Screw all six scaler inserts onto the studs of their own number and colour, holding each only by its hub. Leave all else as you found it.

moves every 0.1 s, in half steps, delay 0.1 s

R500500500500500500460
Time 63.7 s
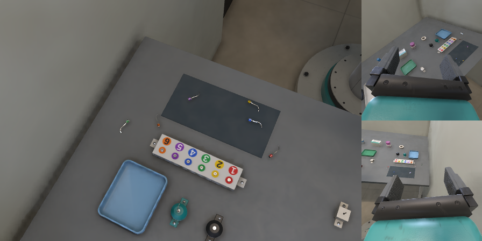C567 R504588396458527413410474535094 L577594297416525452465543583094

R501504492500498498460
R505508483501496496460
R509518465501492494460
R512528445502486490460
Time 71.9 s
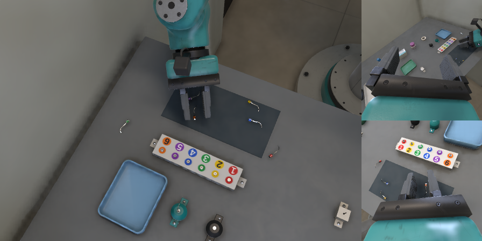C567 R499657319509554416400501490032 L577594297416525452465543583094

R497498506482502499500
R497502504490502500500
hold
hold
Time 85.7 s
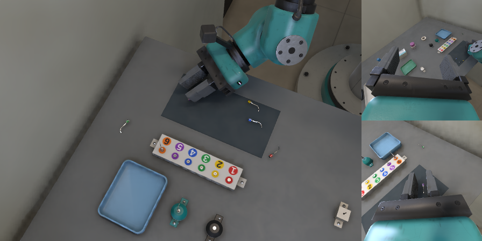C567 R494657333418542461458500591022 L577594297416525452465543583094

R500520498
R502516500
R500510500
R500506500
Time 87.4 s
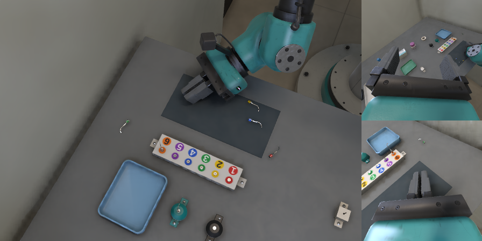C567 R494662332418541460456500590004 L577594297416525452465543583094

R500484498502498500500
R499472496508492501500
R499466494514486503500
R500466490523472506500
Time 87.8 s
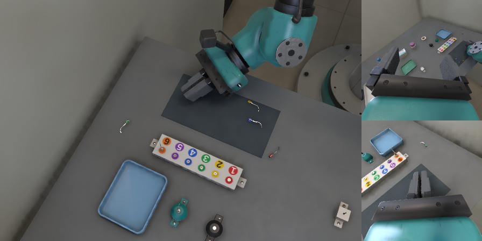C567 R494657331419542458453496588004 L577594297416525452465543583094

R499468484533460510500
R499474482540450516500
R500478480545440521500
R500484480546438525500
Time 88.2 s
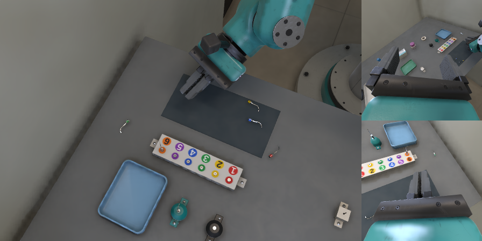C567 R494651328431548446429470564004 L577594297416525452465543583094

R500484480544438527500
R502486480544438528500
R502488480541438530500
R501492482537440529500
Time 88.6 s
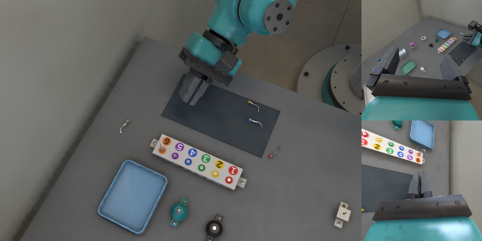C567 R494648323449556435421440511004 L577594297416525452465543583094

R501492486535444529500
R501492484535444531500
R501496484537440533500
R501498484536438535500
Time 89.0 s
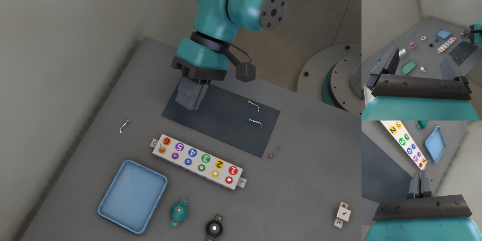C567 R494646320465565432443428460004 L577594297416525452465543583094

R499498484534436535500
R499502484535436533500
R499504486534436535500
R501504486534436535500
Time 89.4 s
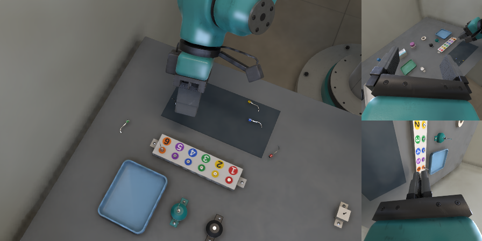C567 R494646317479575438491435425004 L577594297416525452465543583094

R498506487535436533500
R498508487535434533500
R496510487535434533500
R497510485535434531500
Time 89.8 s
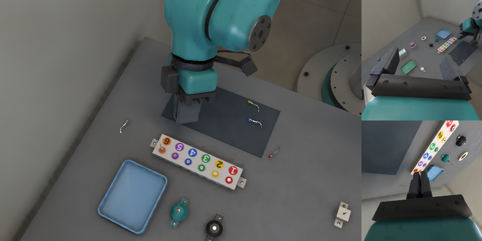C567 R494648314487586450546461420004 L577594297416525452465543583094

R496512487535436529500
R495516485532442524500
R491522482527452519500
R490528480520466514500
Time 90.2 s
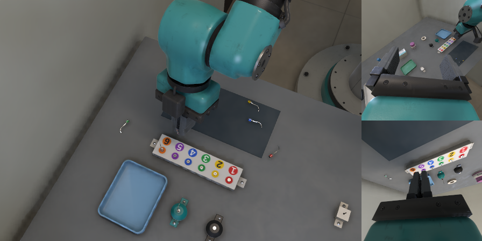C567 R493651311488594468583491445004 L577594297416525452465543583094

R490528478513480508500
R492526480
R494520487502498502500
R495512493
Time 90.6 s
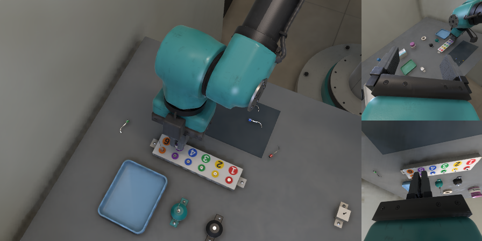C567 R491656307487596474590500456004 L577594297416525452465543583094

R497506495
R498502498
R500504498
hold
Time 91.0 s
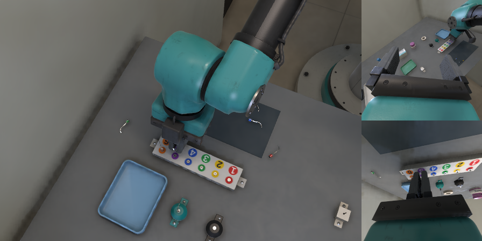C567 R490658306487596474590500456004 L577594297416525452465543583094

hold
hold
R499508496
R497514493
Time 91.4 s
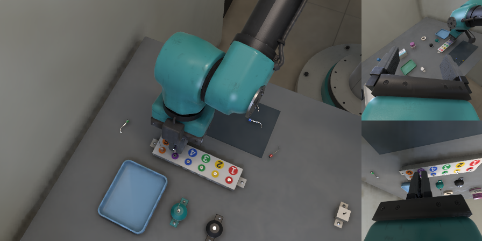C567 R490658306487596474590500456004 L577594297416525452465543583094

R497516495
R498510500
R500510500502500498500
R500506502505500497500
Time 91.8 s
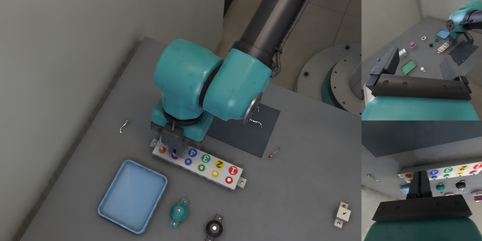C567 R490661305487596474590500456004 L577594297416525452465543583094

R500504502509500496500
R502506502509500496500
hold
hold
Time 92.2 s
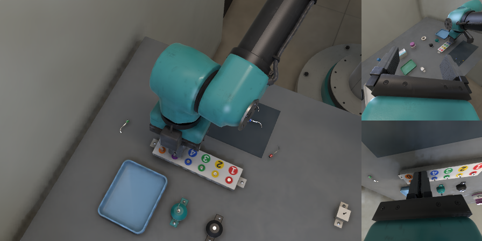C567 R490661305490597479590500456004 L577594297416525452465543583094

hold
R501508504502500500507
R503508505
R502508502502500498500
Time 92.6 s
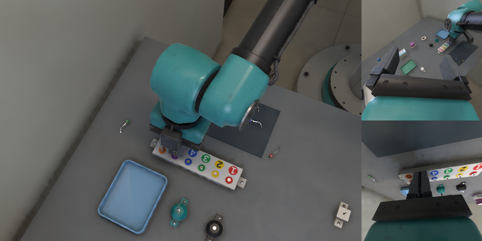C567 R490661305489597479590500456005 L577594297416525452465543583094

R500504500
R500504500
hold
hold
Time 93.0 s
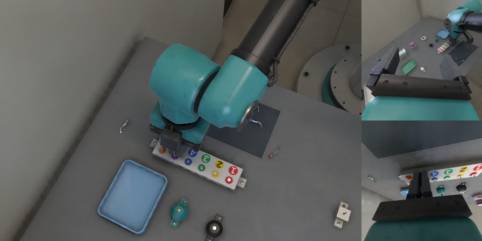C567 R490662305490597480590500456005 L577594297416525452465543583094

R502504498500516500490
R503504496502532498500
R505504497502536498500
R505504497500536498500
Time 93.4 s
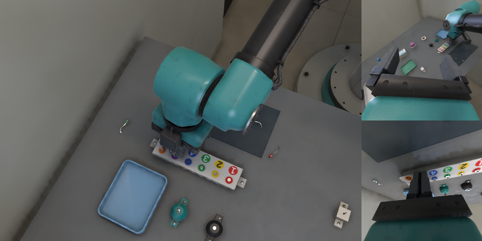C567 R490662305488598483582500443004 L577594297416525452465543583094

R505504495500536498500
R505504497502534498500
R503498496500522500500
R500494498
